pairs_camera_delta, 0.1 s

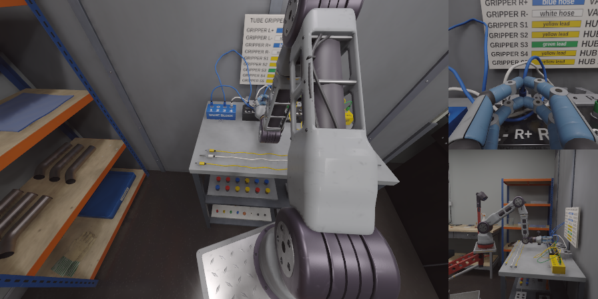R 199 -255 772, 6 -77 64, 100 4 -5, 0, tips 18 -6 146, 18 7 147, -18 5 143, -18 -5 143. Camera 501, 0 -68 -74

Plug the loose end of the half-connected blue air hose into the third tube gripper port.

position x=+0 y=+12 z=+17 rotation rx=-0.9 ry=+0.0 rz=+0.0 thumb thumb_x=+0 thumb_y=+29 thumb_z=-18 index index_x=+0 index_y=-40 index_z=-29 middle middle_x=+0 middle_y=-31 middle_z=-21 ring ring_x=+0 ring_y=+30 ring_z=-20
